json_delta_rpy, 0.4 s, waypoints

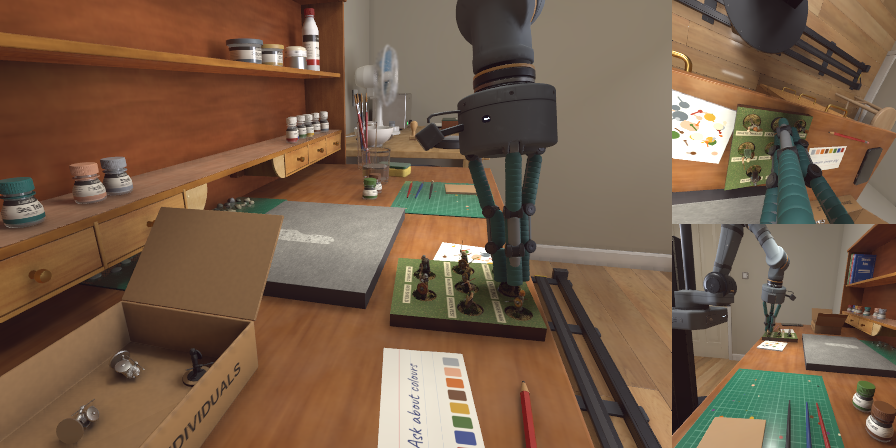R 419 18 45, -13 24 -96, -88 42 22, 10. Base. Camera 489 464 245, 28 -90 -32, -96 -29 -2

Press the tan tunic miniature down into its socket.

{"arm": {"position": {"x": 2.3, "y": -2.9, "z": -2.6}, "rotation": {"roll": 8.6, "pitch": 2.5, "yaw": 0.3}, "grip": 0.05}, "base": {"forward": -0.1, "left": -0.6, "turn_left": 0.0}}
